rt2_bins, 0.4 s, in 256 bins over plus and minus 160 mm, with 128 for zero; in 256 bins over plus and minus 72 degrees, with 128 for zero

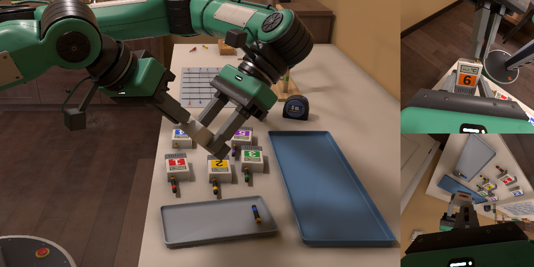R 613 347 234, 8 70 -71, -94 -18 -28, 9. L 632 390 191, -9 -70 -70, -99 12 0, 49. Camera 1109 35 506, -72 52 -46, 58 81 0

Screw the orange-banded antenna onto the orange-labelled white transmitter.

0 129 128 128 128 154 102 255 128 128 128 128 128 128 164
